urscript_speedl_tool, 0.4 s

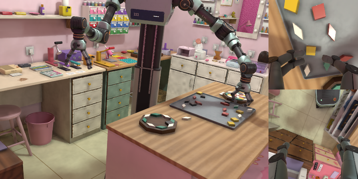R -294 385 1455, 0 100 0, 96 0 -26, 126, tips 0 -75 146, 12 74 147, -12 74 147. L 706 568 1490, 0 100 0, -57 0 82, 40, tips 0 30 130, 12 -28 131, -12 -28 131. Base. Camera 629, 3 33 94, 100 -8 0

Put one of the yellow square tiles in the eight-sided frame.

speedl(in_tool([-0.002, -0.003, 0.002, 0.00, 0.00, 0.00]), a=5) # right
rq_move(0) # right
set_thumb([0.000, 0.000, 0.000]) # right
set_index([0.000, 0.000, 0.000]) # right
set_middle([0.000, 0.000, 0.000]) # right
speedl(in_tool([0.002, 0.000, -0.001, 0.00, 0.00, 0.00]), a=5) # left
rq_move(173) # left
set_thumb([0.000, 0.000, 0.000]) # left
set_index([0.000, 0.000, 0.000]) # left
set_middle([0.000, 0.000, 0.000]) # left
set_base([-0.047, 0.046, -0.065])
